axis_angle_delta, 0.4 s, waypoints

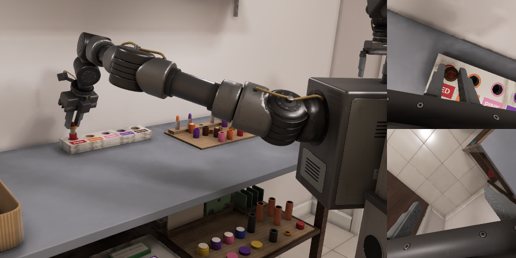R 571 -311 263, 0 0 -100, 0 100 0, 110. L 536 779 85, 35 27 -90, 62 -79 0, 23. Base. Camera -761 623 460, 94 -18 -29, -17 -98 5

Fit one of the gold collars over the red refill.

right position: 0.0 0.0 0.0
left position: 0.1 -0.1 -1.6; rotation: -0.68 0.73 -0.02 2.1; gripper: 3.8
base: 0.0 0.0 0.0
